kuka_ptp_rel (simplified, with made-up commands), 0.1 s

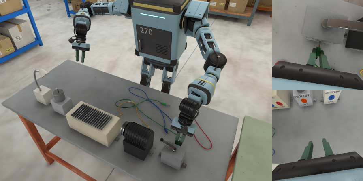R joints 44 83 -43 123 68 -65 31, 412 -400 177, 41 7 -91, 17 -99 0, 32. L joints 76 41 -76 52 72 -59 13, 632 418 57, 33 0 -94, 0 -100 0, 13. Torso joints 508. Base. Camera 1232 526 911, -65 -38 -66, -49 87 -1

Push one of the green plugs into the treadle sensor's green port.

R: PTP_REL {A1 0.02, A2 -0.10, A3 0.00, A4 -0.11, A5 0.00, A6 -0.05, A7 -0.07}
L: PTP_REL {A1 0.26, A2 -1.20, A3 0.23, A4 -2.35, A5 0.39, A6 0.07, A7 -1.36}
L: GRIP(0.3)
